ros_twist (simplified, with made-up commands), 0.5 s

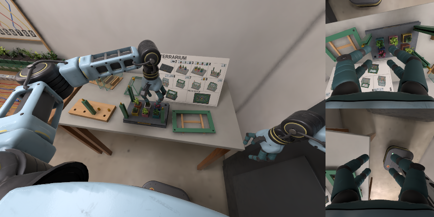R 385 -318 120, 1 1 -100, -97 -24 -1, 46, tips 19 -31 131, 19 31 131, -19 30 131, -19 -30 131. L 479 157 212, 1 0 -100, 6 100 0, 35, tips 19 26 131, 19 -26 131, -19 -26 131, -19 25 131. Base. Head 15 53. Camera 126 17 635, 58 16 -80, 26 -97 0

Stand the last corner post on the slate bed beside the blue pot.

right_twist: {linear: {x: 0.000, y: 0.002, z: 0.001}, angular: {x: 0.00, y: 0.00, z: 0.00}}
right_gripper: {position: 0.045}
right_thumb: {thumb_x: 0.000, thumb_y: 0.000, thumb_z: 0.000}
right_index: {index_x: 0.000, index_y: 0.000, index_z: 0.000}
right_middle: {middle_x: 0.000, middle_y: 0.000, middle_z: 0.000}
right_ring: {ring_x: 0.000, ring_y: 0.000, ring_z: 0.000}
left_twist: {linear: {x: -0.036, y: 0.227, z: 0.010}, angular: {x: 0.01, y: 0.01, z: -0.91}}
left_gripper: {position: 0.036}
left_thumb: {thumb_x: 0.000, thumb_y: 0.000, thumb_z: 0.000}
left_index: {index_x: 0.000, index_y: 0.000, index_z: 0.000}
left_middle: {middle_x: 0.000, middle_y: 0.000, middle_z: 0.000}
left_ring: {ring_x: 0.000, ring_y: 0.000, ring_z: 0.000}
cmd_vel: {linear: {x: 0.000, y: 0.000}, angular: {z: 0.000}}
head: {pan: 0.00, tilt: 0.00}
